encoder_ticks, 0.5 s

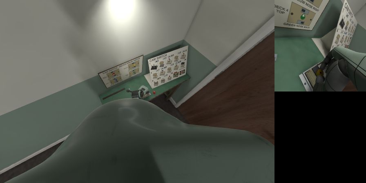R joints 14 -8 102 -22 -62 37, 499 -156 72, 2 -2 -100, 69 -72 3, 9, tips 22 36 129, 24 76 131, 8 52 90, -13 48 79. Torso joints 805. Camera 91 -14 965, 44 -10 -89, -22 -98 0
2204,1958,3208,1795,1345,2473,9,22,36,129,24,76,131,8,52,90,-13,48,79,805

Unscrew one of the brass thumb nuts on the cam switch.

2308,1950,3215,2047,1417,2049,0,22,42,126,25,69,128,8,52,82,-13,48,74,805
